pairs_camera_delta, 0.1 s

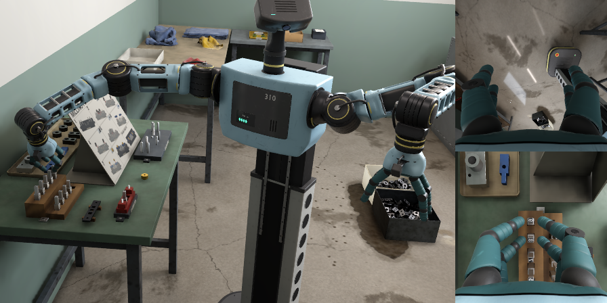R -583 41 1648, -2 58 82, 100 7 -2, 19, tips 19 -18 131, 19 18 131, -19 18 131, -19 -17 131. L 377 114 1122, -5 91 42, -84 -26 47, 112, tips 19 66 131, 19 -66 131, -19 -66 131, -19 66 131. Base. Camera 867, 5 -91 -41

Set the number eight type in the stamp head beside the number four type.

R: position x=-1 y=+7 z=+3 rotation rx=+0.0 ry=+0.0 rz=+0.0 grip=+1 thumb thumb_x=+0 thumb_y=-1 thumb_z=+0 index index_x=+0 index_y=+0 index_z=+0 middle middle_x=+0 middle_y=+0 middle_z=+0 ring ring_x=+0 ring_y=+0 ring_z=+0 | L: position x=+0 y=+0 z=+0 | base forward=+0 left=+0 turn_left=+0.0
